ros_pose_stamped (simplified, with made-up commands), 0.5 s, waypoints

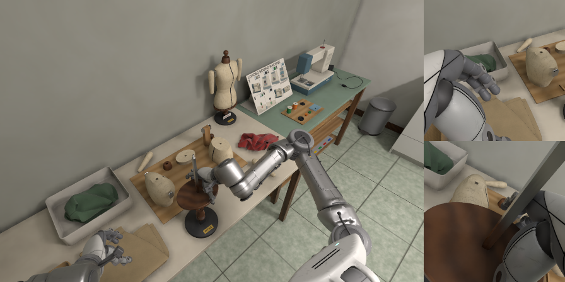R 589 -41 249, 3 17 -99, 100 -6 2, 104, tips 8 -15 129, 27 138 120, 7 127 128, -12 122 127. L 522 301 363, 0 -42 -91, -100 -1 0, 61, tips 12 -13 134, 25 -89 135, 7 -89 136, -11 -44 71. Base. Camera 116 278 1063, 56 -46 -69, -65 -76 -3
right_pose: {position: {x: 0.5888, y: -0.0407, z: 0.2487}, orientation: {x: -0.726, y: -0.682, z: -0.069, w: 0.049}}
right_gripper: {position: 0.1037}
right_thumb: {thumb_x: 0.0082, thumb_y: -0.0154, thumb_z: 0.1295}
right_index: {index_x: 0.0272, index_y: 0.1377, index_z: 0.1202}
right_middle: {middle_x: 0.0067, middle_y: 0.1265, middle_z: 0.1282}
right_ring: {ring_x: -0.0119, ring_y: 0.1224, ring_z: 0.1270}
left_pose: {position: {x: 0.5225, y: 0.3006, z: 0.3632}, orientation: {x: 0.694, y: -0.686, z: 0.153, w: 0.153}}
left_gripper: {position: 0.0605}
left_thumb: {thumb_x: 0.0124, thumb_y: -0.0126, thumb_z: 0.1338}
left_index: {index_x: 0.0251, index_y: -0.0894, index_z: 0.1354}
left_middle: {middle_x: 0.0069, middle_y: -0.0892, middle_z: 0.1356}
left_ring: {ring_x: -0.0107, ring_y: -0.0437, ring_z: 0.0715}
base: {forward: 0.0000, left: 0.0000, turn_left: 0.000}

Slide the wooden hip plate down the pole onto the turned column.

right_pose: {position: {x: 0.5894, y: -0.0415, z: 0.1566}, orientation: {x: -0.726, y: -0.682, z: -0.070, w: 0.050}}
right_thumb: {thumb_x: 0.0127, thumb_y: 0.0179, thumb_z: 0.1351}
right_middle: {middle_x: 0.0068, middle_y: 0.1064, middle_z: 0.1314}
right_ring: {ring_x: -0.0106, ring_y: 0.1093, ring_z: 0.1306}
left_pose: {position: {x: 0.5224, y: 0.3007, z: 0.3631}, orientation: {x: 0.694, y: -0.686, z: 0.153, w: 0.152}}
left_gripper: {position: 0.0608}
left_thumb: {thumb_x: 0.0126, thumb_y: -0.0124, thumb_z: 0.1335}
left_index: {index_x: 0.0251, index_y: -0.0893, index_z: 0.1354}
left_middle: {middle_x: 0.0064, middle_y: -0.0897, middle_z: 0.1355}
left_ring: {ring_x: -0.0110, ring_y: -0.0437, ring_z: 0.0719}
base: {forward: 0.0001, left: 0.0000, turn_left: 0.000}
